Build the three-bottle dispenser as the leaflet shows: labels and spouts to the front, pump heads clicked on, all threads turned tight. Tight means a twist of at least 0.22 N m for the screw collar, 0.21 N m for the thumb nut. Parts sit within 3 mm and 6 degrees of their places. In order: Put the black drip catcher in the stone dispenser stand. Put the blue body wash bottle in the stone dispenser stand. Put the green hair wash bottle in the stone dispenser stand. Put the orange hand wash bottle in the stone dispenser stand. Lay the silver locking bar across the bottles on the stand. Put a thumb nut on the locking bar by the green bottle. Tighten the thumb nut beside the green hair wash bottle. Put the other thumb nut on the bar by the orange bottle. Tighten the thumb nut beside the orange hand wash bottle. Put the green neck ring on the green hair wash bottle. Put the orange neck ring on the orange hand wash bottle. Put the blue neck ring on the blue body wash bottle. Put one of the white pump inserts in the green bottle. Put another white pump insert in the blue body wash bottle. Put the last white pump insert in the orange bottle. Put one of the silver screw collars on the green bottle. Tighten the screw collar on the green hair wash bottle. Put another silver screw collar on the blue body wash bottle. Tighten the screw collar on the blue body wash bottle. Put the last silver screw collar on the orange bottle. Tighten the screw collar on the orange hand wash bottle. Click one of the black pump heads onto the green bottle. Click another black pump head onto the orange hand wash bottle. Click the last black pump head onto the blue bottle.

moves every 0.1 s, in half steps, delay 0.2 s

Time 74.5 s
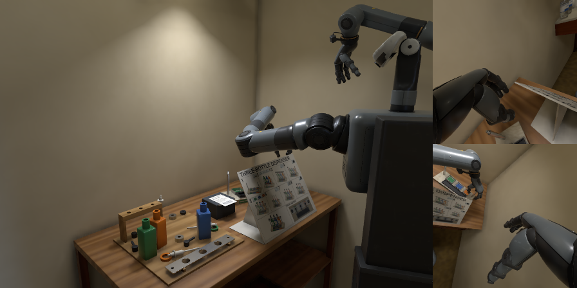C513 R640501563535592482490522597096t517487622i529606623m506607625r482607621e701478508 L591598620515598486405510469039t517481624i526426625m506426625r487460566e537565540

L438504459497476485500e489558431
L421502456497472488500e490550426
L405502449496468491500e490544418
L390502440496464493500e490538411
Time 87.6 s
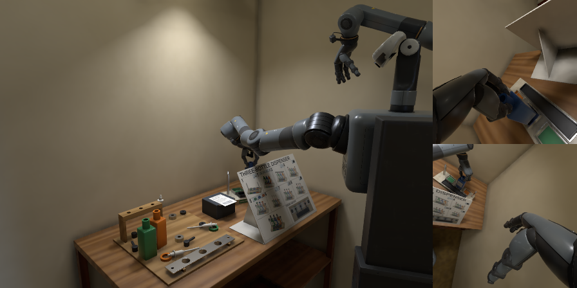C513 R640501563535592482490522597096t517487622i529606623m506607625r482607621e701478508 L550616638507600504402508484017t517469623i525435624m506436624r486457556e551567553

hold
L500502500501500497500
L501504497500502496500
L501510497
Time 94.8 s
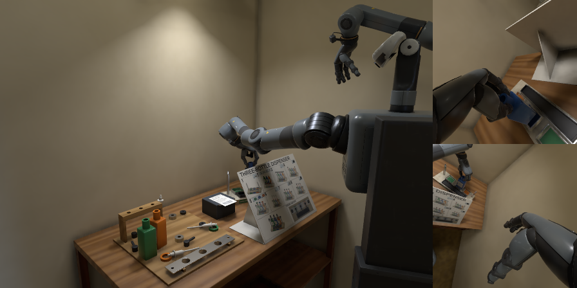C513 R640501563535592482490522597096t517487622i529606623m506607625r482607621e701478508 L550616638512599505402512486017t517469623i525435624m506437624r486457556e553565555

hold
L499500498
hold
hold
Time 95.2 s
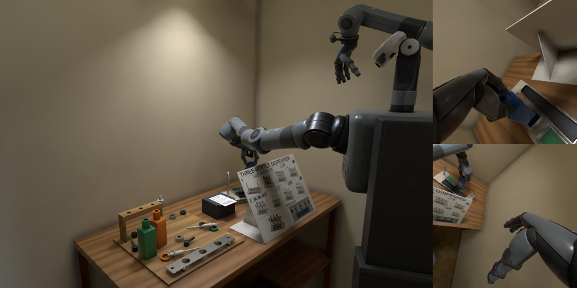C513 R640501563535592482490522597096t517487622i529606623m506607625r482607621e701478508 L550616638512599505402512486017t517469623i525435624m506437624r486457556e552565555

L500498500
hold
L504498502496502505500
L508496505491506515500
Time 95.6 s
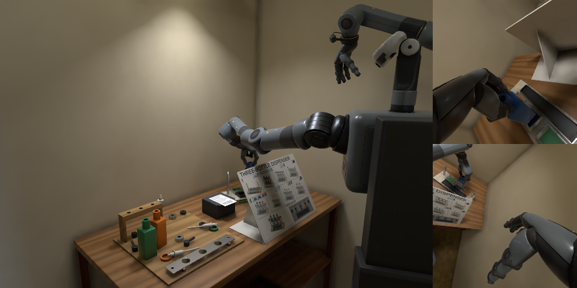C513 R640501563535592482490522597096t517487622i529606623m506607625r482607621e701478508 L550616637512599505402512486017t517469623i525435624m506437624r486457556e552565555

L509494506492506517500
hold
L502498499
hold
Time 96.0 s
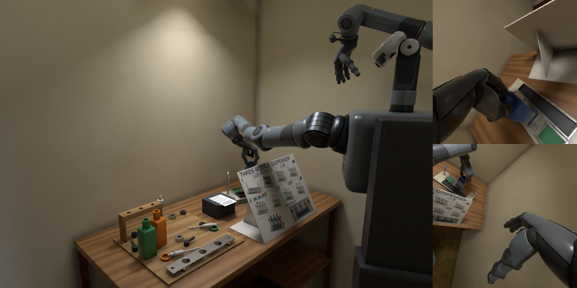C513 R640501563535592482490522597096t517487622i529606623m506607625r482607621e701478508 L551615638504600500401504488017t517469623i525435624m506437624r486457556e556563558

hold
L499502498
L502506499498502501500
L502510499
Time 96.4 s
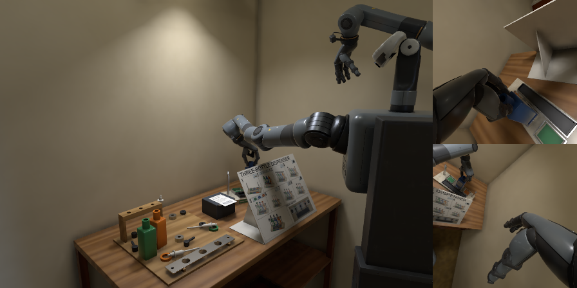C513 R640501563535592482490522597096t517487622i529606623m506607625r482607621e701478508 L551615638503600500401503488017t517469623i525435624m506437624r486457556e556563558

L502512499
hold
hold
hold
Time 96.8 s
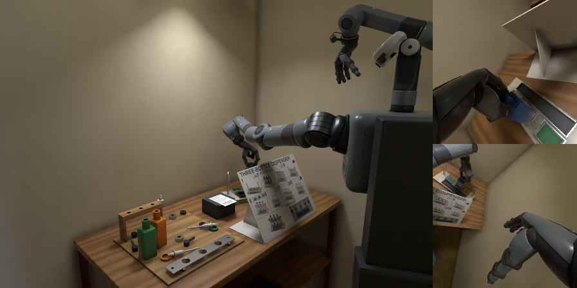C513 R641501563535592482490522597096t517487622i529606623m506607625r482607621e701478508 L551617638502600499401502489017t517469623i525435624m506437624r486457556e557562559

L502500499
hold
L500502500
L500510500
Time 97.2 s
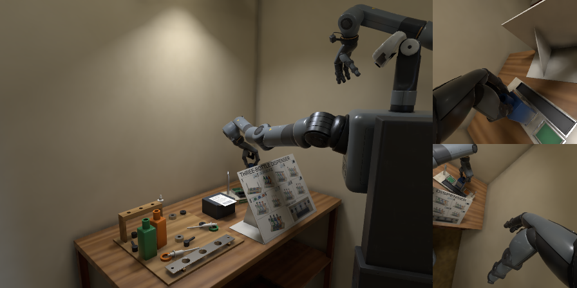C513 R640501563535592482490522597096t517487622i529606623m506607625r482607621e701478508 L551618638503600499401502489017t517469623i525435624m506437624r486457556e557562559

L502516499
L500512500
L500506500
hold
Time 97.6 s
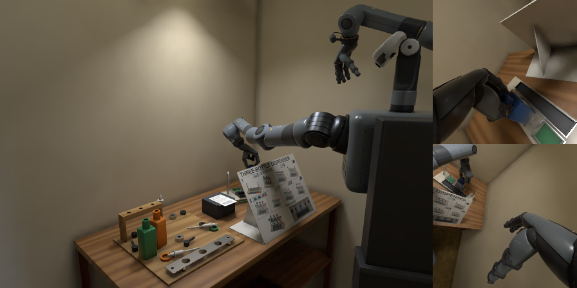C513 R640501563535592482490522597096t517487622i529606623m506607625r482607621e701478508 L551620638503600499401502489017t517469623i525435624m506437624r486457556e558562559

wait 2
Lt502478492i499512496m500511495
L499502498t501492498i500504499m500504499
Lt500501500i500499500m500499500
Lt500501500i500499500m500499500
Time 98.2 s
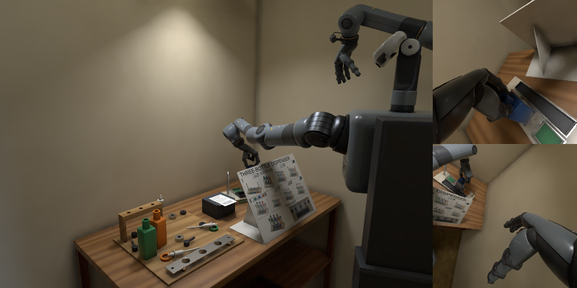C513 R640501563535592482490522597096t517487622i529606623m506607625r482607621e701478508 L551620638503600499401502489017t517469623i525435624m506437624r486457556e559562560

L498502501t500501500i500498500m500498500
L498500501t500502500i500498500m500498500
L500488500t500506500i500495500m500494500r500501502
L502478499t500507500i501494500m500493500r500501505
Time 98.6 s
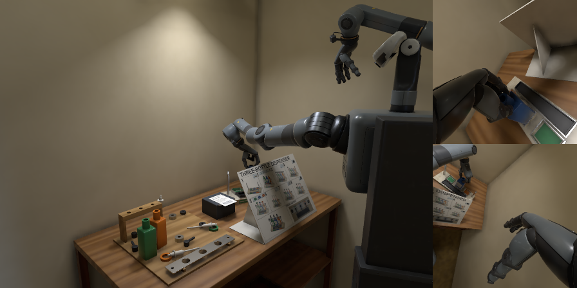C513 R640501563535592482490522597096t517487622i529606623m506607625r482607621e701478508 L551621638503600499401502489021t517472623i525433625m506435624r486457556e559562560

L499470498i500496500r500501505
L499466498i500499500r500501506
L502470499r500501505
L503478501r500501504
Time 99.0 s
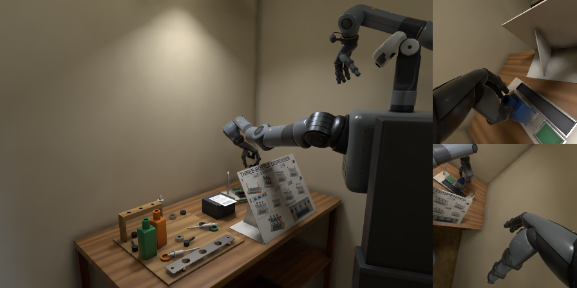C513 R640501563535592482490522597096t517487622i529606623m506607625r482607621e701478508 L551617638502600499401502489034t517478623i526427625m506428624r487459560e556563558

L500488500
Lr500500501
Lr500500501
hold
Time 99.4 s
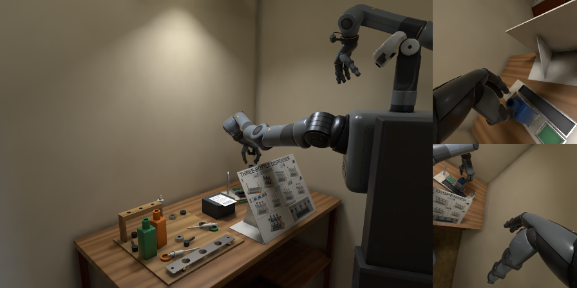C513 R640501563535592482490522597096t517487622i529606623m506607625r482607621e701478508 L551612638502600499401502489035t517479623i526427625m506427624r487460566e555562558

hold
hold
L503498501
hold
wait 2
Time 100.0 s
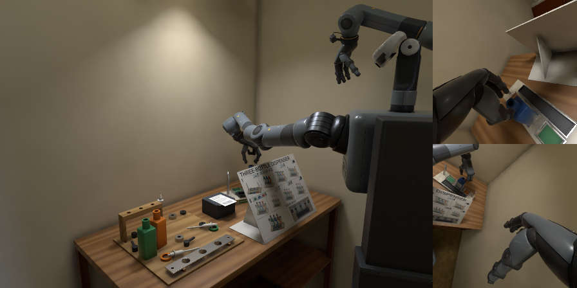C513 R640501563535592482490522597096t517487622i529606623m506607625r482607621e701478508 L551611638503600499401502489035t517479623i526427625m506427624r487460567e555562558

L495470492501486502500t500502501i500498500m500498501e459516467
L485444481501474502500e432524439
L463446455502468499500m500499500
L448462434501464497500
L440476422500462500500
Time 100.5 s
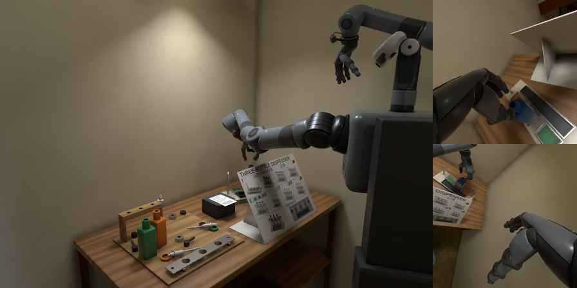C513 R641501563535592482490523597096t517487622i529606623m506607625r482607621e701478508 L550605636501600499402501480038t517481624i526426625m506426625r487460567e548565551

L439488420500462500500
L440496422499462498500
L440502422499464498500
L439506420500464500500
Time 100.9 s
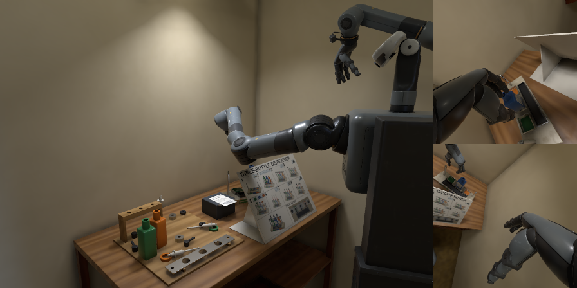C513 R640501563535592482490522597096t517487622i529606623m506607625r482607621e701478508 L538599620502600501411502454039t517481624i526425625m506426624r487460567e531570528

L439508420498464501500
L440508422497462499500
L440510422497462499500
L442510421498464501500
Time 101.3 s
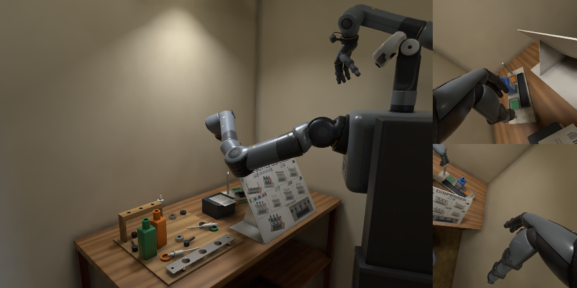C513 R640501563535592482490523597096t517487622i529606623m506607625r482607621e701478508 L525600603502600501428502431039t517481624i526425625m506426624r487460567e526575506

L442510421498464501500
L442510421498464501500
L441510419500464500500
L440508422499464498500
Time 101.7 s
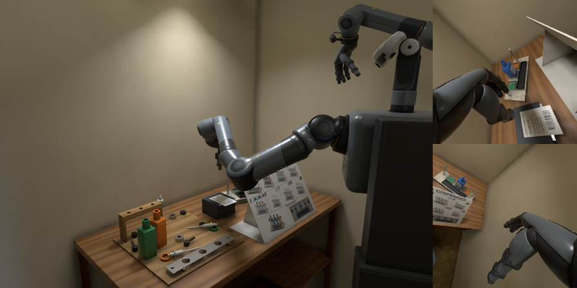C513 R640501563535592482490523597096t517487622i529606623m506607625r482607621e701478508 L511602586501600501451502413039t517481624i526425625m506426624r487460567e527580487

L440510422497464499500
L442510421498464501500
L443510423498464501500
L443508423498462501500
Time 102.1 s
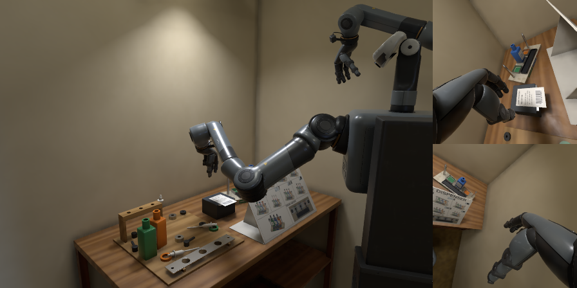C513 R640501563535592482490522597096t517487622i529606623m506607625r482607621e701478508 L498603568501600502477502403039t517481624i526425625m506426624r487460567e532583473

L442508421497462499500
L442510421497464499500
L440510422498464501500
L440510422500464500500
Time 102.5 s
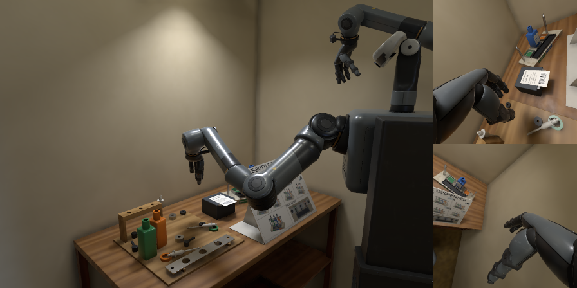C513 R640501563535592482490522597096t517487622i529606623m506607625r482607621e701478508 L485605551501600501505501400039t517481624i526425625m506426624r487460567e538585462

L443508423500464500500
L443508423498462501500
L442508421498462501500
L443510423498464501500
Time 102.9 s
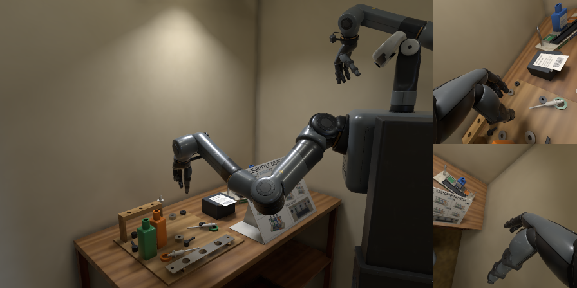C513 R640501563535592482490522597096t517487622i529606623m506607625r482607621e701478508 L472607534501600501533501405039t517481624i526425625m506426624r487460567e542585456

L442510421498464501500
L442510421498462501500
L440508422498462501500
L443508423498464501500
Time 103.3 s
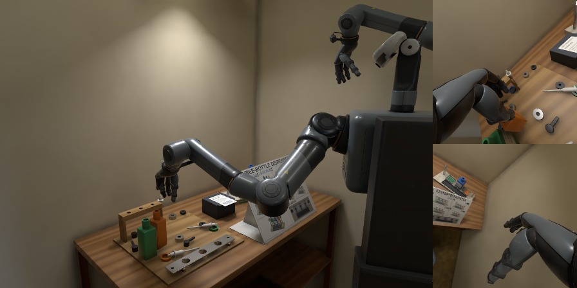C513 R640501563535592482490522597096t517487622i529606623m506607625r482607621e701478508 L458609517500600501558500419039t517481624i526425625m506426624r487460567e545584452

L445508426498466501500
L459514443498474501500
L472518464498482501500
L486512483500490500500
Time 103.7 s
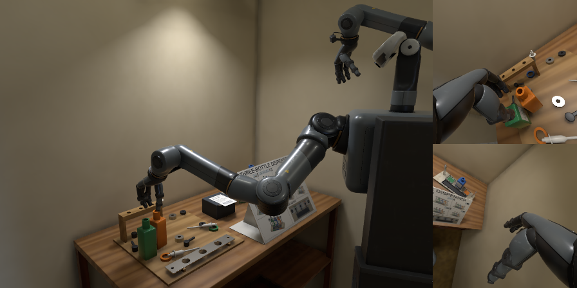C513 R640501563535592482490522597096t517487622i529606623m506607625r482607621e701478508 L445611499500600500578500438039t517481624i526425625m506426624r487460567e544583451

hold
hold
hold
L501492502498490501500
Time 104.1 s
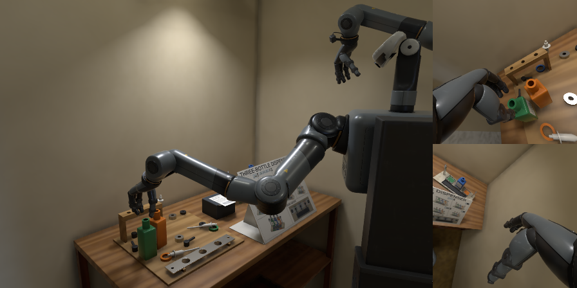C513 R640501563535592482490522597096t517487622i529606623m506607625r482607621e701478508 L441613494500600501583500445039t517481624i526425625m506426624r487460567e543583452

L501486502498480501500
L502494503500482500500
L503506501500490500500
hold
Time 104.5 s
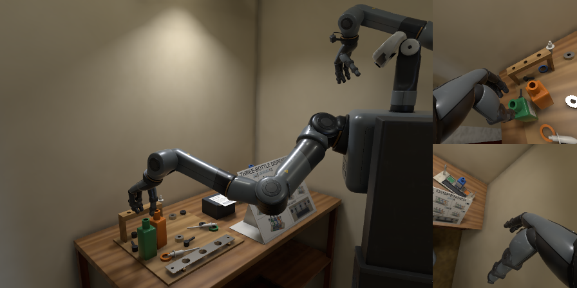C513 R640501563535592482490522597096t517487622i529606623m506607625r482607621e701478508 L441611495500600500587500451039t517481624i526425625m506426624r487460567e544583452

L500502500
hold
hold
L503516501
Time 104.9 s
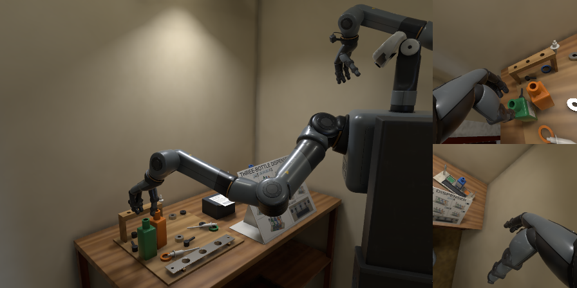C513 R640501563535592482490522597096t517487622i529606623m506607625r482607621e701478508 L442612495500600500589500455039t517481624i526425625m506426624r487460567e544584452

L503534501
L503542501
L500538500
L500530500
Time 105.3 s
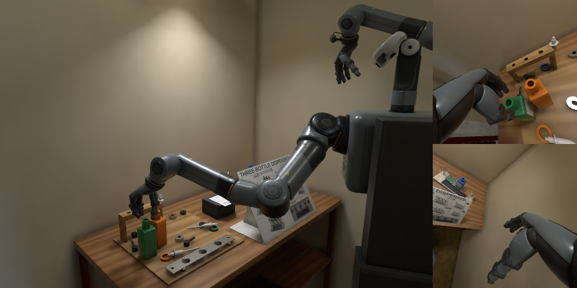C513 R640501563535592482490522597096t517487622i529606623m506607625r482607621e701478508 L442617495500600500589500455039t517481624i526425625m506426624r487460567e545586452

L502518499
hold
hold
hold
